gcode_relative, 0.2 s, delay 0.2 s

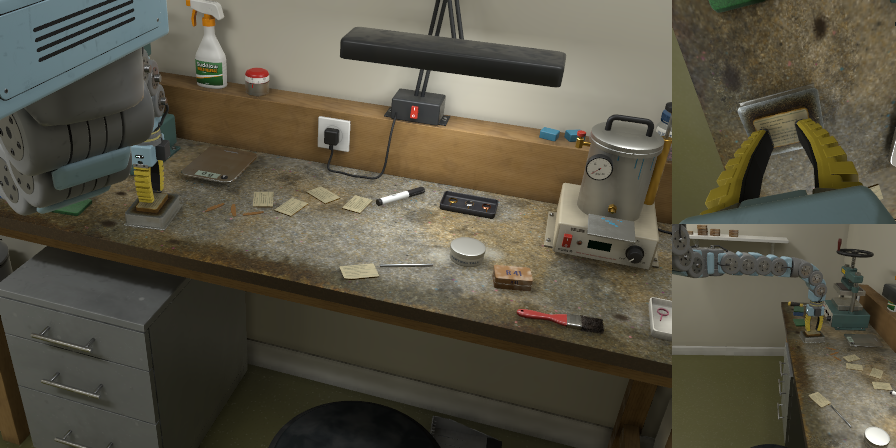R 710 305 53, 0 0 -100, 99 16 0, 33. Base. Camera -513 -494 824, 82 25 -51, 31 -95 4

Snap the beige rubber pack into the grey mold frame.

G91 G1 X0.1 Y0.1 Z-7.8 A0.0 B0.0 C0.0 S31.8
